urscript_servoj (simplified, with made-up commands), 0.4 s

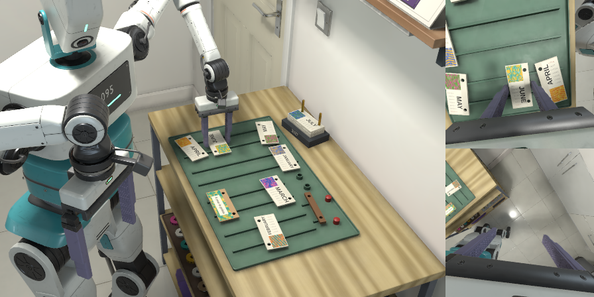R joints -12 127 32 104 -51 95 -150, 372 -347 405, 0 0 -100, 0 -100 0, 128. L joints 24 107 -73 127 -108 42 164, 206 460 23, 0 0 -100, -72 -69 0, 63. Torso joints 392. Base. Camera 837 -898 1149, -32 72 -61, 91 41 0
right: servoj([-0.2024, 2.2174, 0.5512, 1.8113, -0.8857, 1.6614, -2.6191])
right: rq_move(0)
left: servoj([0.4118, 1.8761, -1.2676, 2.2082, -1.8768, 0.7397, 2.8559])
left: rq_move(130)
set_torso([0.392])
set_base([0.000, 0.000, 0.0000])

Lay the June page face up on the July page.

right: servoj([-0.2017, 2.2165, 0.5506, 1.8117, -0.8863, 1.6617, -2.6194])
left: servoj([0.4169, 1.8913, -1.2584, 2.2221, -1.8621, 0.7482, 2.8506])
left: rq_move(151)
set_base([0.000, 0.000, -0.0004])
